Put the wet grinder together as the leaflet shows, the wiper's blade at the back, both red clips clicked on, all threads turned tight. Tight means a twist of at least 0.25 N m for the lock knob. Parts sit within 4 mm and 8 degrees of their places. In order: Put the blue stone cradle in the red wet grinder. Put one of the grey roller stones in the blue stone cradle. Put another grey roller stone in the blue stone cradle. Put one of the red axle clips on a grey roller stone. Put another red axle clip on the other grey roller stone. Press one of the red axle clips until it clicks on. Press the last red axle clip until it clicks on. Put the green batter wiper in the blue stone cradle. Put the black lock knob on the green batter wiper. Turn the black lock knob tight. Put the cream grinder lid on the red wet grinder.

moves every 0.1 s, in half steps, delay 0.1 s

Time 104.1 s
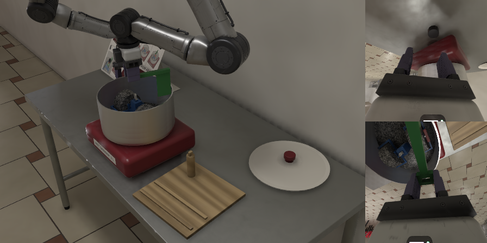C533 R454660568501600500539500408031e527627534 L436711651498594465598494480056e366628654

R489524591500464500500 L520564472493466507500
R492556562500476500500 L517564479495472505500
R497586531500488502500 L513560484496480503500
R499592506 L506548489498490502500
R502578500 L503530495
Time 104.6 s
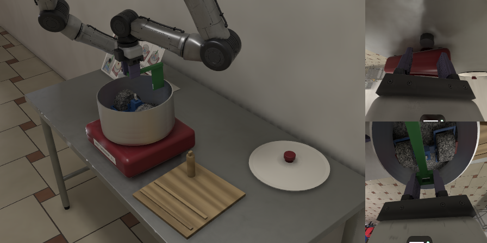C533 R451671587500600500561499421031e524632552 L440728645504591459600499507056e378634645

R500554498 L498514502
R500532498
R500514498
hold
hold
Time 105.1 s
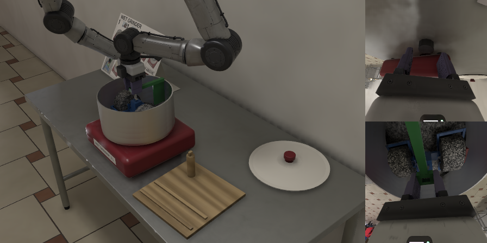C533 R451684587500600500561500421031e525632551 L441732645504591459600500509056e382634643

hold
R502508498500500498500
R500518498
R500528500
R500534500
R500532500
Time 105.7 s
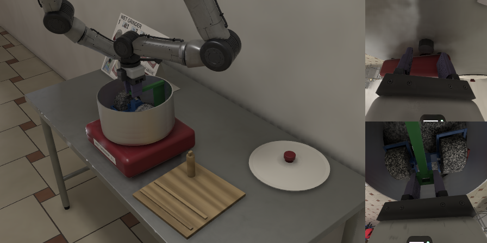C533 R451688586501600500561499421031e524632551 L440732644504591459600500509056e382634643

R500524500
R500516500
R500512500
hold
hold
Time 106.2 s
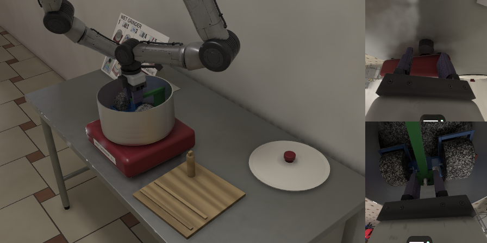C533 R451694587500600500561500421031e523633551 L440732645504591459600500509056e382634644

hold
R500502500500500500515
hold
L500500500
R500500500
hold
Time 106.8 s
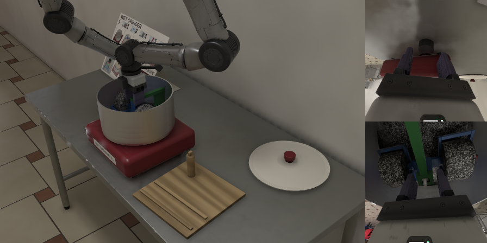C533 R451694586501600500561500421046e523633551 L440732645504591459600500509056e382634643

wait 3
L502510498500498500500
L501520494
L504536485
L503544481
L503540481
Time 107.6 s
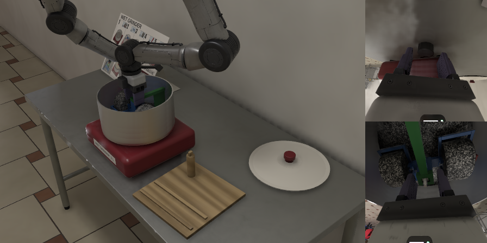C533 R451694587501600500561500421046e523633551 L441736643504591459600500510056e386635642

L500526488
L499512496
L500504500
hold
L500500500500500500494
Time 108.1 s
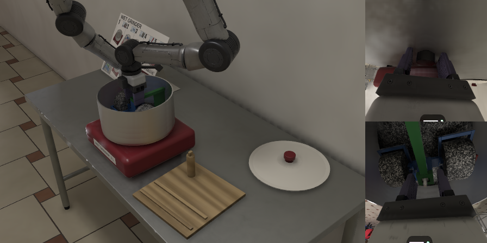C533 R451694586501600500561500421046e523633551 L441742641504591459600500510056e394635638

hold
hold
hold
L500500500500500500494
hold
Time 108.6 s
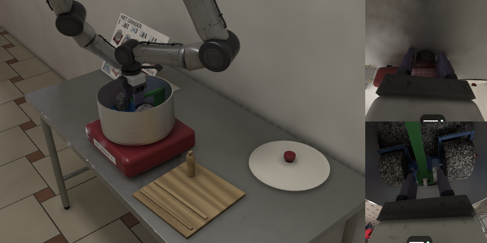C533 R451694586501600500561500421046e523633551 L441742641504591459600500510050e394635638

L500500500500500500494
hold
L500500500500500500494
hold
hold
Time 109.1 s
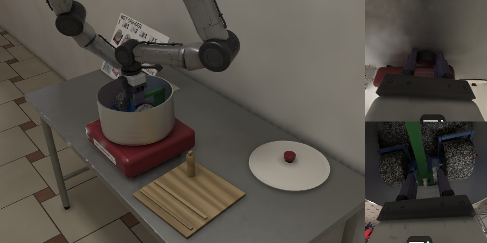C533 R451694586501600500561500421046e523633551 L441742641504591459600500510039e394635638

hold
R500490500 L500492500
R502478500500502500516 L500478500
R510460498500504500500 L500458500500498500500
R521450494500510500500 L500438500500496500500e423498527
R546458486500522500500 L502414500500488500500
R567476478500532500500 L502398500500482500500
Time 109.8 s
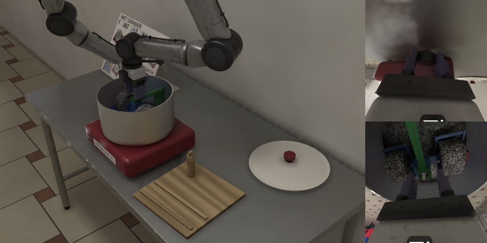C533 R454686586500600500558500419046e526631549 L441734641505591460599500511039e383635641

R583486476500538498500 L502390498498478500500
R585486475500538498500 L502388500498478500500
R583486478500538500500 L502388502498476500500
R583486476500540500500 L504388497498476500500e445482513
R583488476500540500500 L506392485498474500500e455486508
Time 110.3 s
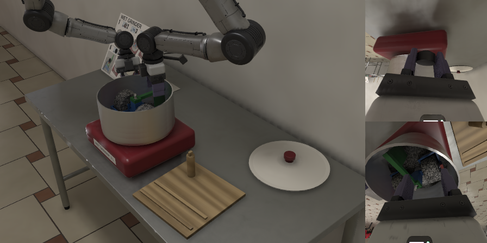C533 R471682581501600500533500406062e540620537 L441709641511592461596500527039e362632646

R585488475500538500500 L509396470500472500500
R585490475500538500500 L513412445500470500500
R585492473500538500500 L517430422500470500500
R583492476500540500500 L520458403498470500500
R583494476500540498500 L520478393498472500500
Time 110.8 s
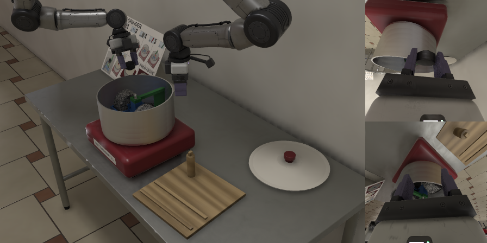C533 R493679575500600500498500400062e554602527 L443683633520592465587500550039e353631642

R585496475500538498500 L522492389500476500500
R585498475500538500500 L522496391500478498500e508522417
R585498477500540500500 L522500393500478498500e510518417
R583502478500540500500 L519500395500478500500e510514413
R581508476500538500500 L517502408500480500500e511508419
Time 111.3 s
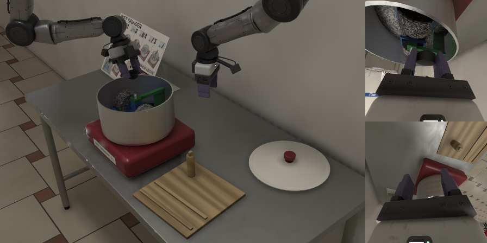C533 R517677569500600499460500408062e564583522 L450679603529591471572500570039e355637621

R579512476500538500500 L514504427500484500500e507504436
R578518479502538500500 L507512458
R576526479502538500500 L501518484
R572534480500538500500 L500514498
R570538482500540498500
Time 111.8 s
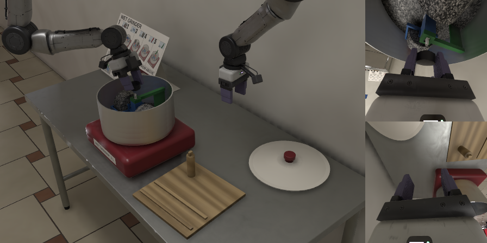C533 R536681563500600500433500425062e568572521 L453681587531591474563500577039e357638607

R568544480500540498500
R566550481500538500500
R566554481500538500500
R566554483500538500500
R564554481500538500500
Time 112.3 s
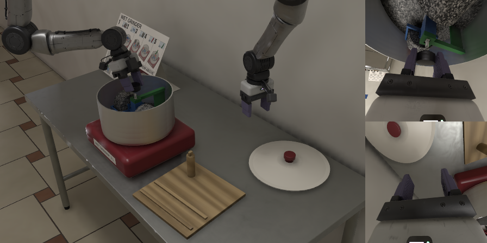C533 R554692559500600500412500453062e567575521 L453682587531591474564500577039e357638607

R564554481500538498500
R564556481500540498500 L500500502500498500500
R564556481500540500500
R564556483500538500500
R562554483500536498500
